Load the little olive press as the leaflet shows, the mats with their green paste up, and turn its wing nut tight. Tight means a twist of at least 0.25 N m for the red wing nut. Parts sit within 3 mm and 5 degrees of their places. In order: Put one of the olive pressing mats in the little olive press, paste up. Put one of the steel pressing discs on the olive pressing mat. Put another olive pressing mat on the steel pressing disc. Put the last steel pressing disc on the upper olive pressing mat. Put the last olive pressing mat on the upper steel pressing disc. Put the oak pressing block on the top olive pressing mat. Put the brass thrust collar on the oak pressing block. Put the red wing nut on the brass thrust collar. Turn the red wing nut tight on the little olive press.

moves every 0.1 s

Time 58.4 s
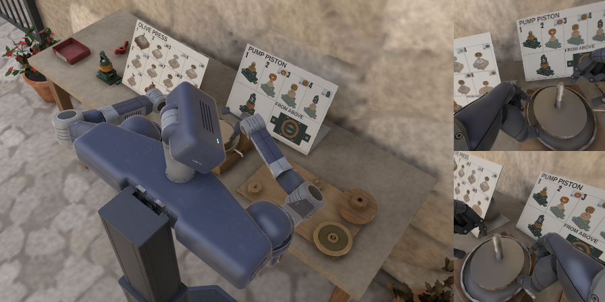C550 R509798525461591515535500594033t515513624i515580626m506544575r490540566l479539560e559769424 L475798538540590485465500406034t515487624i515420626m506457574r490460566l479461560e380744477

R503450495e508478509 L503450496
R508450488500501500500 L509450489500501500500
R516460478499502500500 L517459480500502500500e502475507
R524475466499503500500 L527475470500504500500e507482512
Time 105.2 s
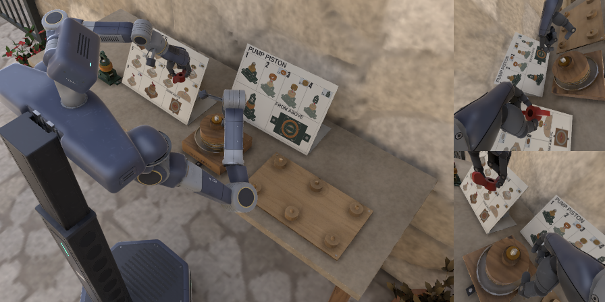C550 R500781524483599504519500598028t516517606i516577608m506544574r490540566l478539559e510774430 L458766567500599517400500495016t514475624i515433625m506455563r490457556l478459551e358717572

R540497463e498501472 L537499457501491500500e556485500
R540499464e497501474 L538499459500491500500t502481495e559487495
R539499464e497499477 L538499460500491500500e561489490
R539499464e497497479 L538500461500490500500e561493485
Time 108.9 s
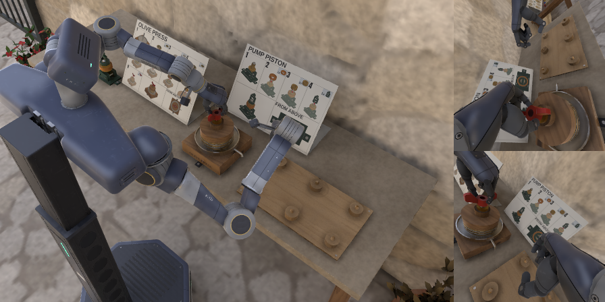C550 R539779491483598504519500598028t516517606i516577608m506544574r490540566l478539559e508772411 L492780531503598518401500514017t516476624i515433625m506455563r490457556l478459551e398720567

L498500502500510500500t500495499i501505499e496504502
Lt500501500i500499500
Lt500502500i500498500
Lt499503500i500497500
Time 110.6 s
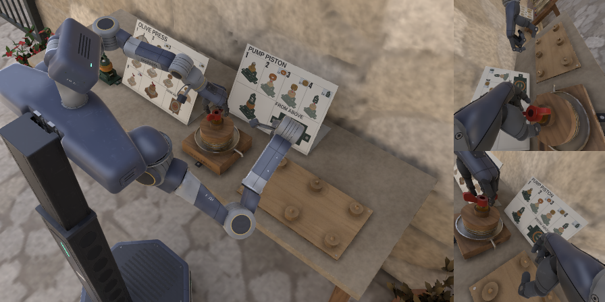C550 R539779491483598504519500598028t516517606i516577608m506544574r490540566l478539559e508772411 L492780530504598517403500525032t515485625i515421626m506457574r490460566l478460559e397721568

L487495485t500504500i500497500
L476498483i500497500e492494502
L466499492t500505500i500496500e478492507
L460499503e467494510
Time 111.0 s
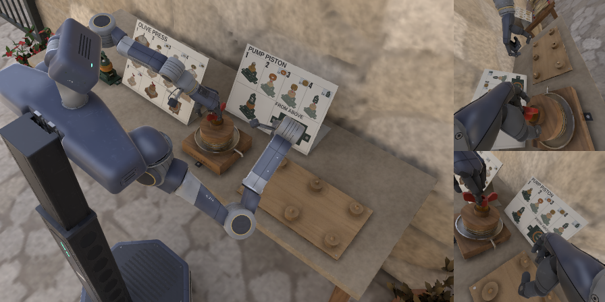C550 R539779491483598504519500598028t516517606i516577608m506544574r490540566l478539559e508772411 L484779525505598517403500525038t515489625i515417626m506457574r490460566l479460559e393718569

L464500519t500505500i500495500e462500510
L474501532t500504500i500497500e462502508
L492501538t500505500i500497500
L509500537t500505500i500495500
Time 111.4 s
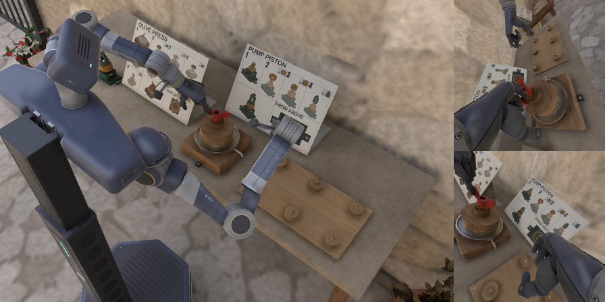C550 R539779491483598504519500598028t516517606i516577608m506544574r490540566l478539559e508772411 L473779536505598517403500525047t515495625i515410626m506457574r490460566l479460559e378718572

L524500525t500505500i500494500
L533500511t500505500i500493499
L533500491t500504500i499493499e535501493
L526500476t500505500i499491499e534496491
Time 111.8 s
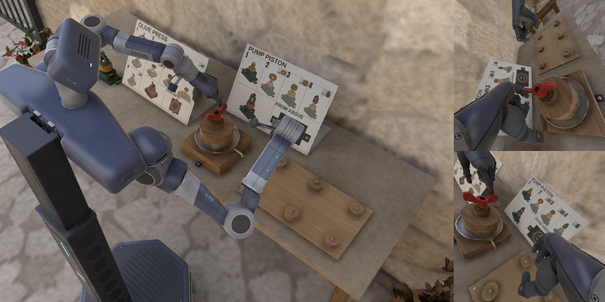C550 R539779491483598504519500598028t516517606i516577608m506544574r490540566l478539559e508772411 L486779542504599517403500525056t515501625i515404625m506457574r490460566l479460559e387721571

L510499465t500504500i500492499e524493492
L493499461t500504500i500494499e512492495
L476500467i501497499e499493499
L464500480i501499500e484494504
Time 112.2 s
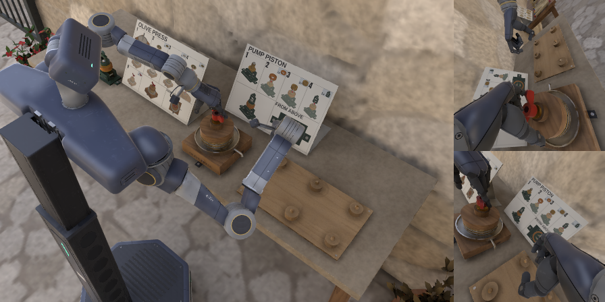C550 R540780491483598504519500598028t516517606i516577608m506544574r490540566l478539559e508772411 L487779528504598517403500525065t515507625i514396624m506457574r490460566l479460559e393718569

L459500499i501500500e469496508
L462501515i501501501e462499508
L475501529i501503501e463502507
L490500537i500505502e474506504
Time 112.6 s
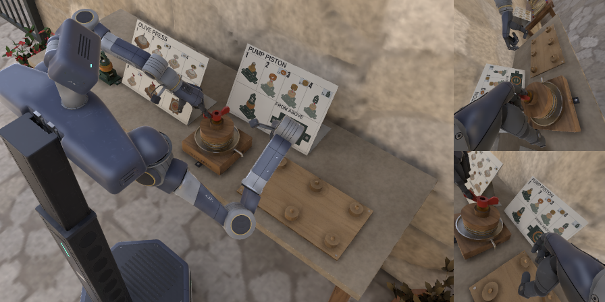C550 R539779491483598504519500598028t516517606i516577608m506544574r490540566l478539559e508772411 L471780532505598517403500525066t515507625i516396624m506457574r490460566l479460559e378717572

L509500536e492507502
L524501529i498502501e511507500
L534500513e529507497
L537500496e538505494
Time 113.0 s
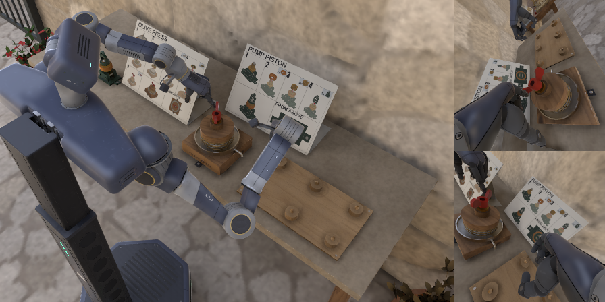C550 R539779491483598504519500598028t516517606i516577608m506544574r490540566l478539559e508772411 L479780543504598517403500525062t515507625i515402626m506457574r490460566l479460559e380720572

L530500478500500500500e537500492
L518499466e531496491
L500499461i500495498e519494493
L483499464e505493497
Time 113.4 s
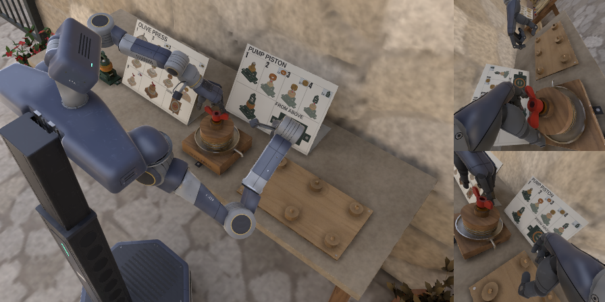C550 R539780491483598504519500598028t516517606i516577608m506544574r490540566l478539559e508772411 L488780534504599517403499525062t515507625i514404626m506457574r490460566l479460559e393718569

L469500476i501494498e489493502
L461501492e475495506
L462501511i501495498e465498508
L470500526i501495498e460499508
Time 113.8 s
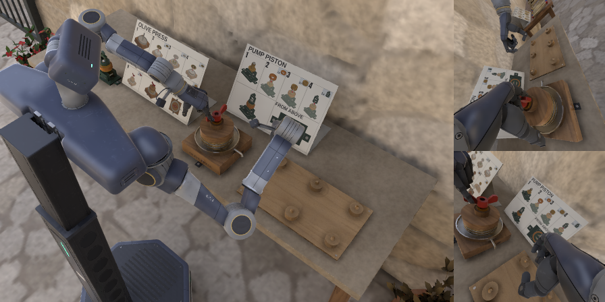C550 R539779491483598504519500598028t516517606i516577608m506544574r490540566l478539559e508772411 L476780526504598517403500525063t515507625i515401626m506457574r490460566l479460559e383716571

L486500535i501495497
L503500538i500494497
L520500531i499494497
L532500519i498494496e524507498
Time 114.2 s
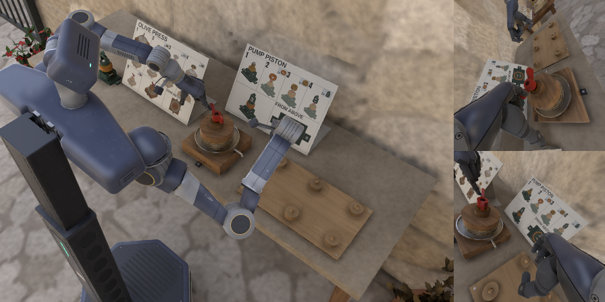C550 R539779491483598504519500598028t516517606i516577608m506544574r490540566l478539559e508772411 L474781542504599517403500526064t515507625i517399625m506457574r490460566l479460559e376719573

L537500500i498493496e535503495
L534500483e538500492
L521499468e532496491
L506499461i500498500
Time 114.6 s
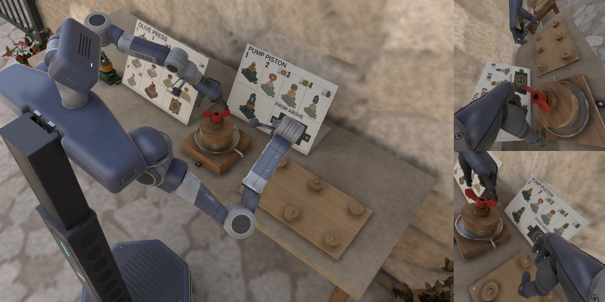C550 R539780491483598503519500598028t516517606i516577608m506544574r490540566l478539559e508772411 L487781539504599516403500525067t515507625i514393622m506457574r490460566l479460559e391718570

L487500463i500501501
L471500472i501503502
L462500489i501505503e477493506
L461500505i501506503e468494507
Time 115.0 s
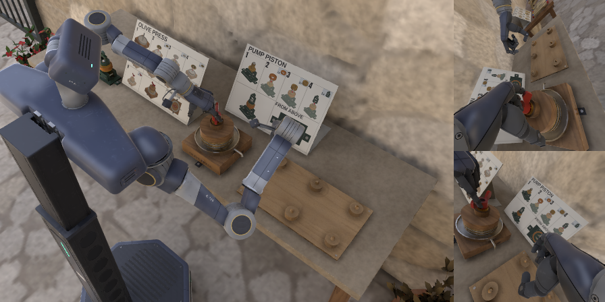C550 R539779491483598504519500598028t516517606i516577608m506544574r490540566l478539559e508772411 L479781525505598517403500525067t515507625i514393623m506457574r490460566l479460559e389715570

L468501522i501507503e463498507
L480501534i501507502e465502506
L499501538e483506503
L516501535i500504501e502508501
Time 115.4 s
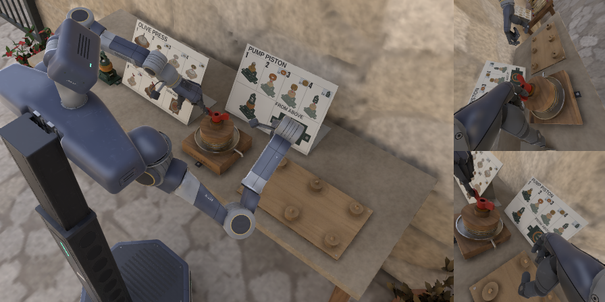C550 R539779491483598504519500598028t516517606i516577608m506544574r490540566l478539559e508772411 L471781538505598517403500526063t515507625i516400625m506457574r490460566l479460559e375716572

L530500522
L537500506i499500500
L535500486
L526499472i498497499e534496491
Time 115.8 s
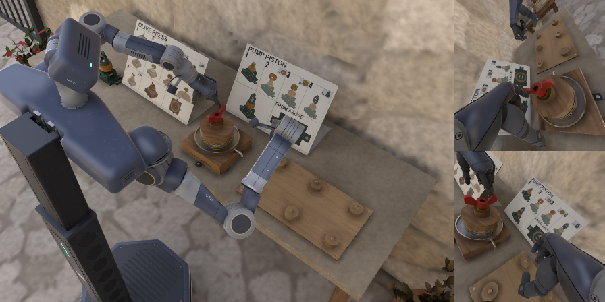C550 R539779491483598503519500598028t516517606i516577608m506544574r490540566l478539559e508772411 L485782541504599516403499525062t515507625i515404626m506457574r490460566l479460559e387719571

L509499463i499496499
L493499461i500495499
L480500470
L474500483i501498500e490493502
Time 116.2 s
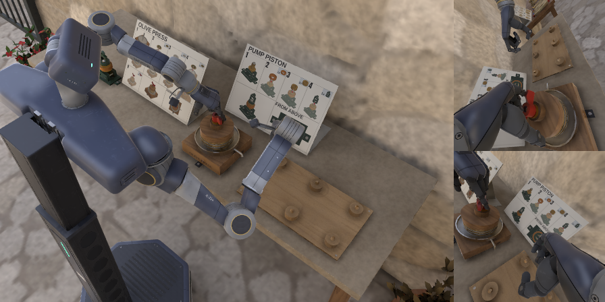C550 R539779491483598504519500598028t516517606i516577608m506544574r490540566l478539559e508772411 L485782527504598517403500525065t515507625i514398625m506457574r490460566l479460559e393716569

L475500494i501500500
L481500499
L489500501i501501500
hold
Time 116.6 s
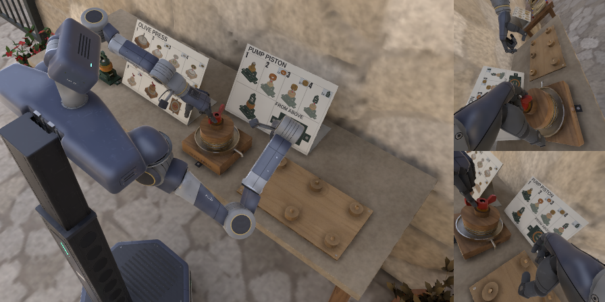C550 R539779491483598504519500598028t516517606i516577608m506544574r490540566l478539559e508772411 L477782525505598517403500525064t515507625i515398625m506457574r490460566l479460559e388714570

hold
hold
hold
L495500501i501500500
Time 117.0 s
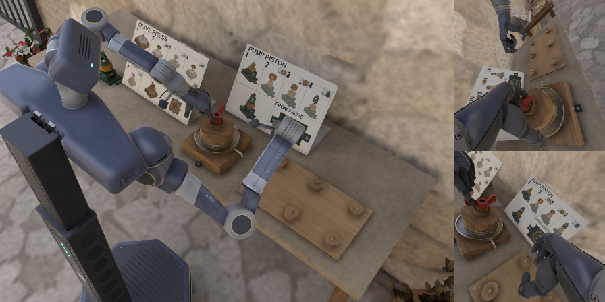C550 R540779491483598504519500598028t516517606i516577608m506544574r490540566l478539559e508772411 L477782525504598517403500525064t515507625i515400625m506457574r490460566l479460559e388714570

L493500502
L492500503
L492500503
L492500503i499502500
